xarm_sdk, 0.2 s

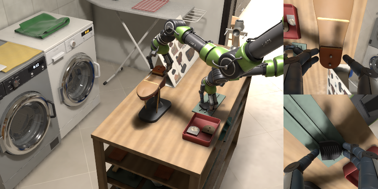R 460 -103 32, 0 0 -100, -81 59 0, 60, tips 0 -38 145, 12 39 147, -12 39 147. L 687 -6 231, 0 0 -100, 100 1 0, 61, tips 0 40 146, 12 -38 147, -12 -39 147. Base. Camera 70 1201 1019, 42 -71 -57, -86 -51 -1
right.set_servo_cartesian([460.3, -102.9, 32.3, 179.8, 0.1, -126.0])
right.set_gripper_position(405)
right.move_thumb(0.0, -38.3, 145.4)
right.move_index(11.5, 38.8, 146.7)
right.move_middle(-11.5, 39.0, 146.7)
left.set_servo_cartesian([687.4, -5.6, 231.0, 180.0, 0.0, 90.8])
left.set_gripper_position(413)
left.move_thumb(0.0, 40.1, 145.8)
left.move_index(11.5, -38.1, 146.8)
left.move_middle(-11.5, -38.5, 146.8)
base.move(0.0, 0.0, 0.0)

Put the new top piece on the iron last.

right.set_servo_cartesian([460.0, -103.1, 30.9, 179.8, 0.1, -126.0])
right.set_gripper_position(344)
right.move_thumb(0.0, -33.2, 145.4)
right.move_index(11.5, 33.7, 146.7)
right.move_middle(-11.5, 33.9, 146.7)
left.set_servo_cartesian([688.3, -4.7, 246.5, 180.1, 0.2, 90.8])
left.set_gripper_position(417)
left.move_thumb(0.0, 40.0, 145.8)
left.move_index(11.5, -37.8, 146.8)
left.move_middle(-11.5, -39.3, 146.8)
base.move(-0.1, 0.0, 0.0)
